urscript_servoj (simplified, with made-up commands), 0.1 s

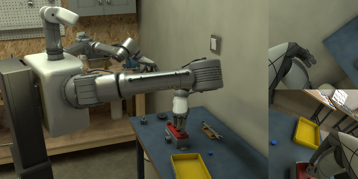R joints 87 60 -97 98 -76 102 12, 484 -279 85, 0 1 -100, -76 -65 0, 1, tips 16 38 134, 17 62 136, 7 47 71, -11 45 62. L joints 73 61 -67 130 55 -74 70, 605 127 182, 0 0 -100, -95 31 0, 67, tips 12 -9 134, 26 -92 136, 6 -93 136, -11 -44 71. Torso joints 705. Base. Camera -232 -1016 692, 50 78 -37, 83 -55 -4
right: servoj([1.5120, 1.0422, -1.7006, 1.7173, -1.3194, 1.7883, 0.2082])
right: rq_move(253)
right: set_thumb([0.016, 0.038, 0.134])
right: set_index([0.017, 0.062, 0.136])
right: set_middle([0.007, 0.047, 0.071])
right: set_ring([-0.011, 0.045, 0.062])
left: servoj([1.2692, 1.0733, -1.1680, 2.2608, 0.9589, -1.2962, 1.2165])
left: rq_move(91)
left: set_thumb([0.012, -0.009, 0.134])
left: set_index([0.026, -0.092, 0.136])
left: set_middle([0.006, -0.093, 0.136])
left: set_ring([-0.011, -0.044, 0.071])
set_torso([0.705])
set_base([0.000, 0.000, 0.0000])

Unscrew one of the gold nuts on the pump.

right: servoj([1.4910, 1.0552, -1.6949, 1.6744, -1.2405, 1.7715, 0.3312])
right: rq_move(251)
right: set_thumb([0.017, 0.037, 0.134])
right: set_index([0.017, 0.063, 0.136])
right: set_middle([0.007, 0.047, 0.074])
right: set_ring([-0.011, 0.044, 0.065])
left: servoj([1.2689, 1.0722, -1.1684, 2.2599, 0.9582, -1.2960, 1.2167])
set_base([0.000, 0.000, -0.0002])
